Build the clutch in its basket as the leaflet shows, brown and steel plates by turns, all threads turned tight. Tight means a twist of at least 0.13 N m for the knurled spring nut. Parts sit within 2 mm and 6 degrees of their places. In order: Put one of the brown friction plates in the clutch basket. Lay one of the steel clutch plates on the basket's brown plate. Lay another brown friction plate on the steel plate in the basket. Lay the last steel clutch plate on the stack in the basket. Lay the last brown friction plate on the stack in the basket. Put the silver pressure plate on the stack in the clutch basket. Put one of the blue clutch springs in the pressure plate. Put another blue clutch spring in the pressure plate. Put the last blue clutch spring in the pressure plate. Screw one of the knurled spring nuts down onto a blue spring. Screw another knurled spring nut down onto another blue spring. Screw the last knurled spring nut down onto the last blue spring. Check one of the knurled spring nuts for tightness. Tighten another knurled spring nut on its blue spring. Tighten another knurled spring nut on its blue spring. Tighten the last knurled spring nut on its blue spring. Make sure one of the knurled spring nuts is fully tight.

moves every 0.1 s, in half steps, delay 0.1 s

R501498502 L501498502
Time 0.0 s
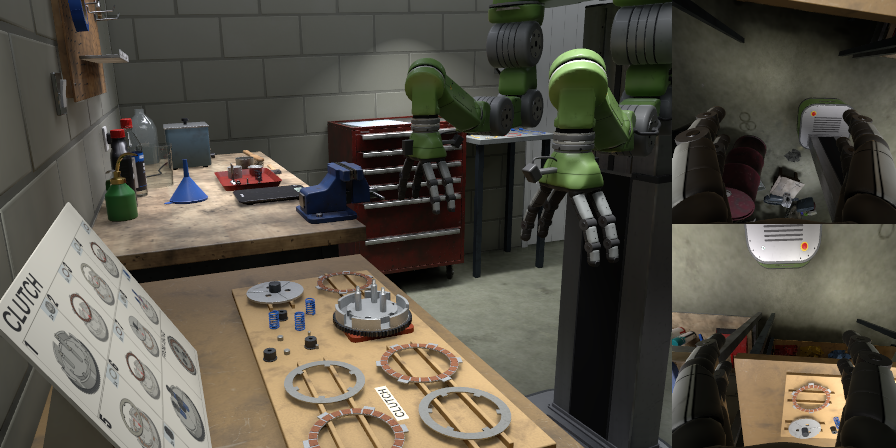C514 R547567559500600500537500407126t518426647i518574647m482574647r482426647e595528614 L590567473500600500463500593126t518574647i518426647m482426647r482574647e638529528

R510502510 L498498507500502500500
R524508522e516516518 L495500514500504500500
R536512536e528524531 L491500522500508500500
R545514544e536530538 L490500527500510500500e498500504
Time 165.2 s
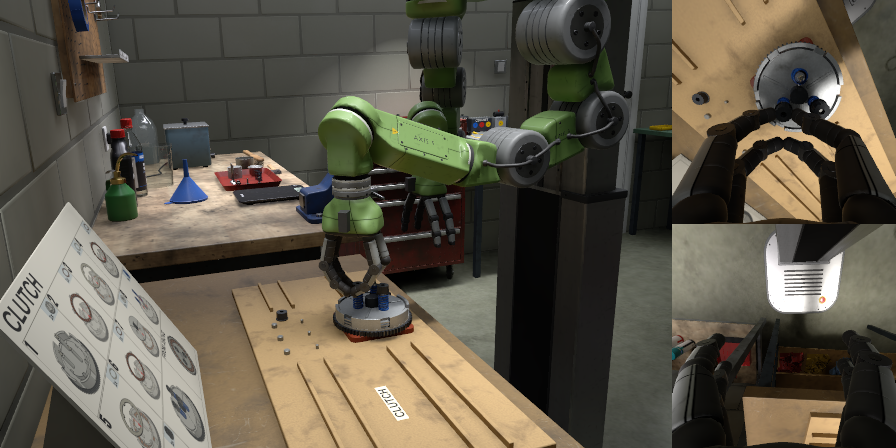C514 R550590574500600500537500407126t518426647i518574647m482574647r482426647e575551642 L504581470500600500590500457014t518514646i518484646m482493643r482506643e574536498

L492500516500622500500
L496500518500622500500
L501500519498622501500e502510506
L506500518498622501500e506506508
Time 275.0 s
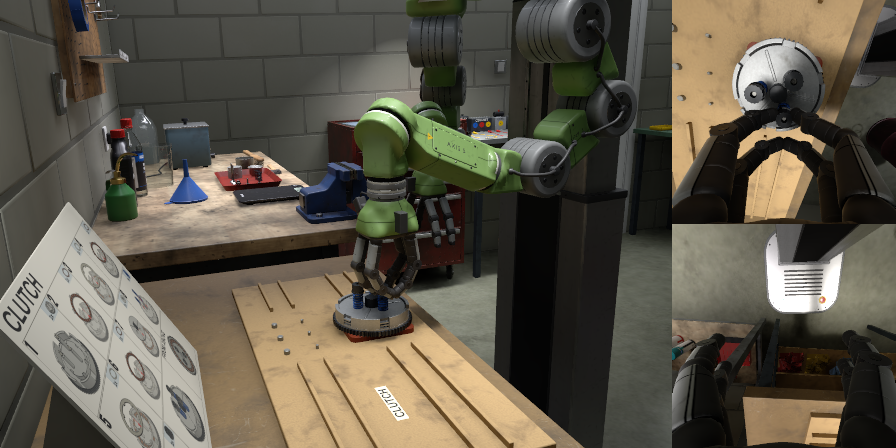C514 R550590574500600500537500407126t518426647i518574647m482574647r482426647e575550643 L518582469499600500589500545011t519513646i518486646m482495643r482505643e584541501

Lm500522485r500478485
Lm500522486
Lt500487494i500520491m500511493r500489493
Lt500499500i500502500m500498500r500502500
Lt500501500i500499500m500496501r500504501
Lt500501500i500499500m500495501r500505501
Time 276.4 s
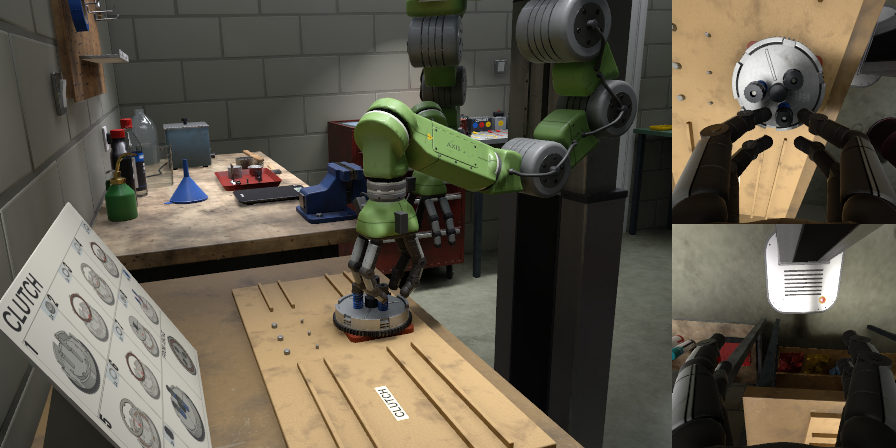C514 R550590574500600500537500407126t518426647i518574647m482574647r482426647e575550643 L518582469500600500589500545027t518522646i518478646m482478646r482521646e584541501

hold
L507496500499462498500r500499500
L516494501499426498500
L516496505500406500500
L512498509500412500500t500498500i500502500m500503500r500497500e512494506
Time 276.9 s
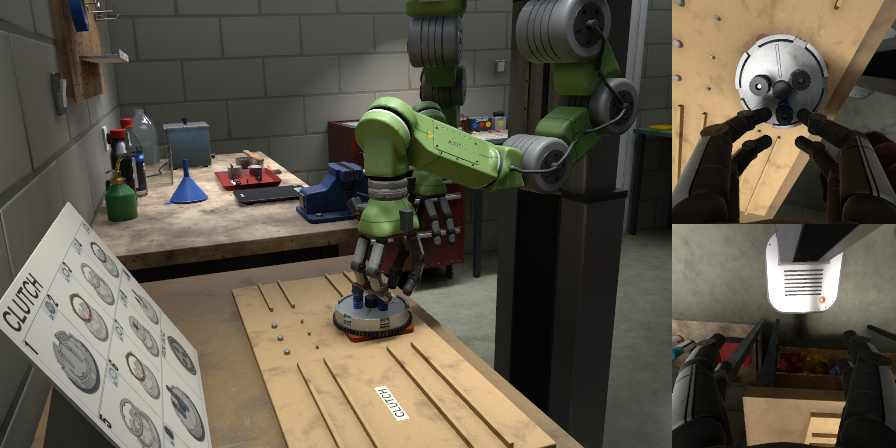C514 R550590574500600500537500407126t518426647i518574647m482574647r482426647e575550643 L519581469500600500575500566027t518521646i518478646m482478647r482521647e586538501

L506500508500444500500t500496500i500505500m500505500r500495500e504504502
Lt500496500m500505500e500504500
Lt500496500i500505500m500505500r500495500
Lt500496500i500505500m500505500r500495500
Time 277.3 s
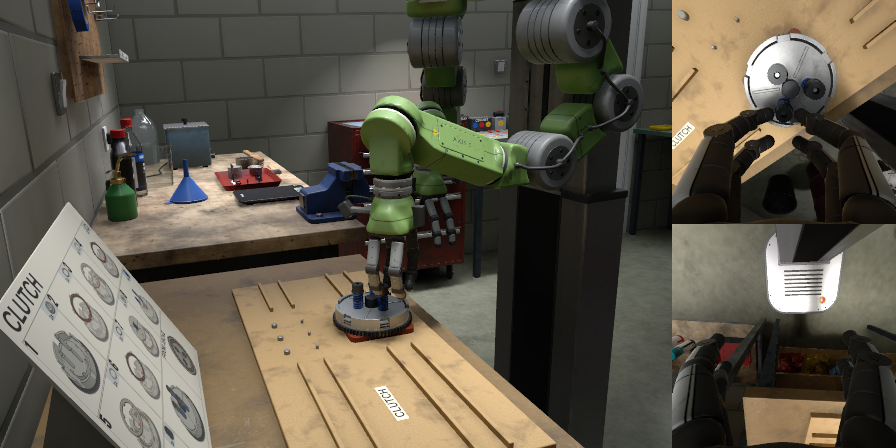C514 R550590574500600500537500407126t518426647i518574647m482574647r482426647e575550643 L520581470500600500542500591020t518518646i518482646m482482647r482517647e587538502

L502500499500502500500t500496500i500505500m500505500r500495500
L502502499t500501500i500499500m500505500r500495500
L500502500500502500500t500494498i500509497m500508497r500493497
L500502500500504500500t500483492i500525488m500522488r500478488
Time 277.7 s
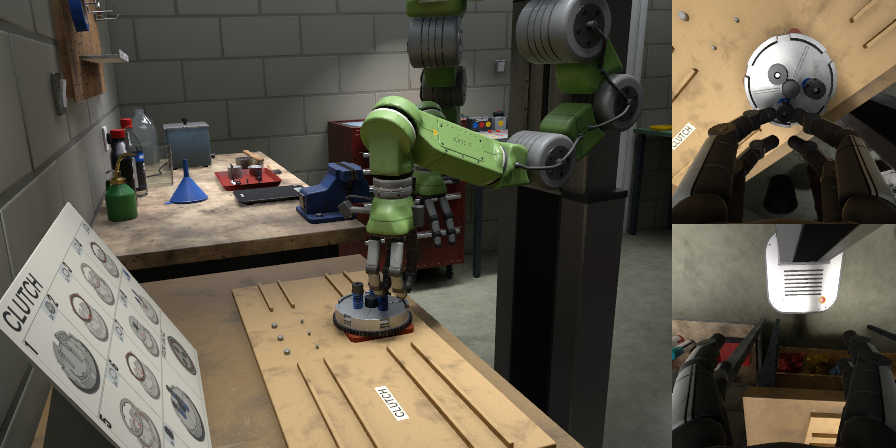C514 R550590574500600500537500407126t518426647i518574647m482574647r482426647e575550643 L520581470500600500543500590017t518516647i518484647m482487647r482512647e587538502

L499500498500510500500t500473486i500538478m500533478r500467478
L499500498500516500500t500471483i500541473m500532477r500468477
L499500498500520500500t500471484i500540474r500469479
L496498498500524500500m500531479
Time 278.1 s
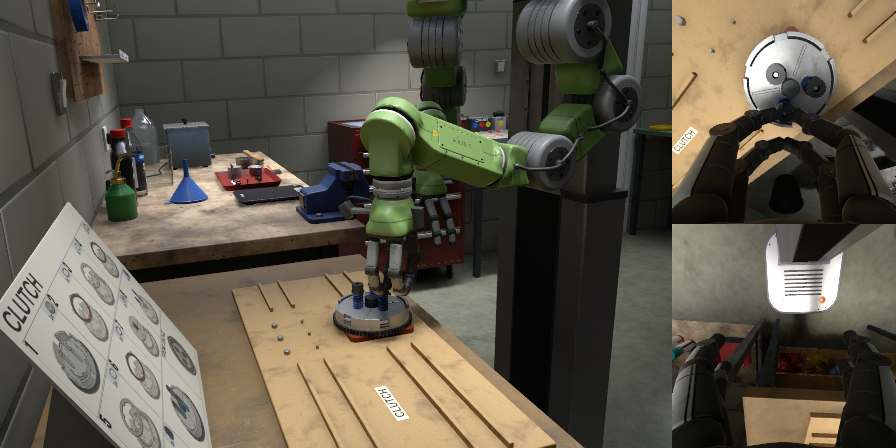C514 R550590574500600500537500407126t518426647i518574647m482574647r482426647e575550643 L520581470500600500549500587012t518514646i518486646m482495643r482505643e587538502

L496498498500526500500
L496498498500526500500
L497498500501518502500
hold
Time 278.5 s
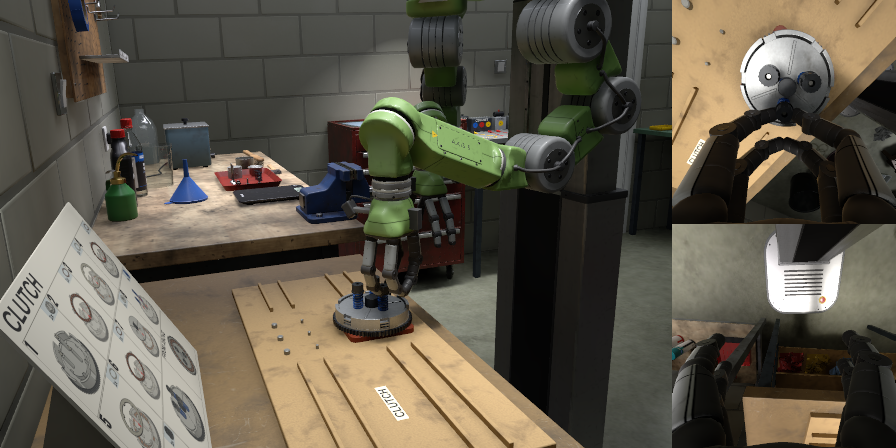C514 R550590574500600500537500407126t518426647i518574647m482574647r482426647e575550643 L520581469501600500562500578012t519514646i518486646m482495643r482504643e586539502

hold
hold
hold
hold
L499498498500512500500
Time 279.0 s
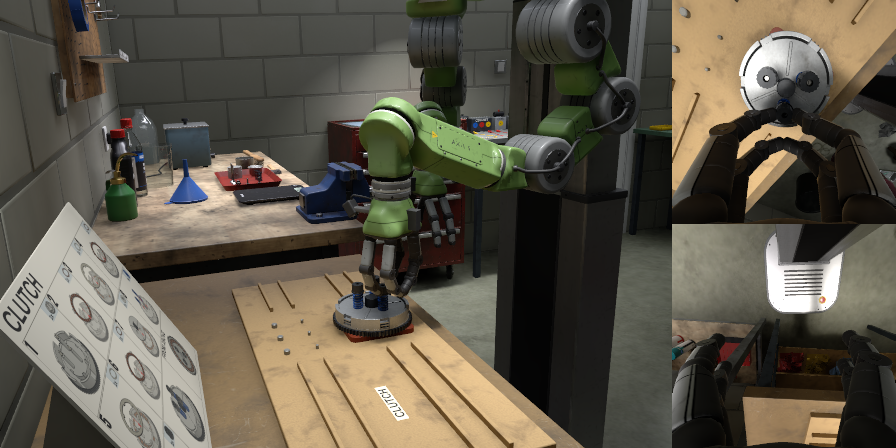C514 R550590574500600500537500407126t518426647i518574647m482574647r482426647e575550643 L520581469500600500565500576012t519514646i518486646m482495643r482504643e586539502

L499498498500524500500
L496498498500530500500
L496500498500528500500
L499498498500518500500
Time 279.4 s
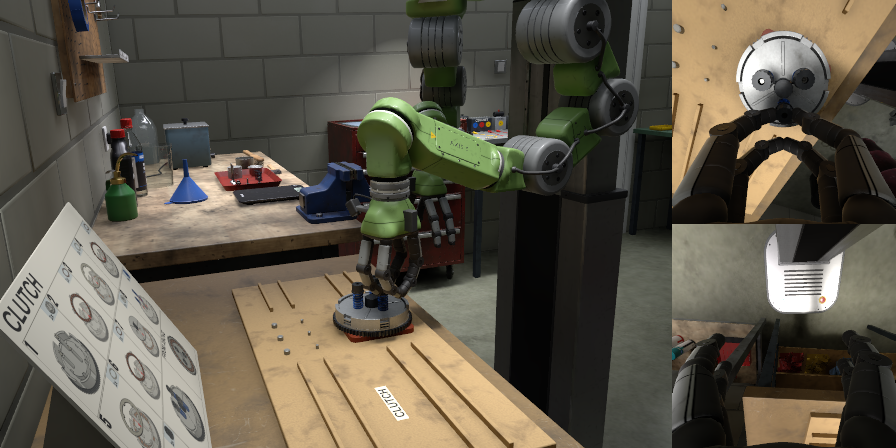C514 R550590574500600500537500407126t518426647i518574647m482574647r482426647e575550643 L519581469500600500576500565012t519514646i518486646m482495643r482504643e586540501

hold
hold
L500500500500512500500
L499500498500524500500
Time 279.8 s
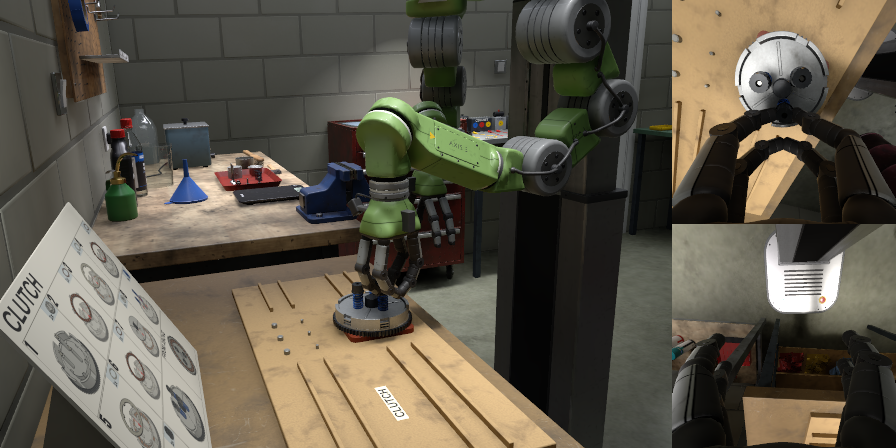C514 R550590574500600500537500407126t518426647i518574647m482574647r482426647e575550643 L519581468500600500579500561012t519514646i518486646m482495643r482504643e585540501

L496498498500530500500e497496500
L496498498500530500500
L497498500500520500500
L500498500
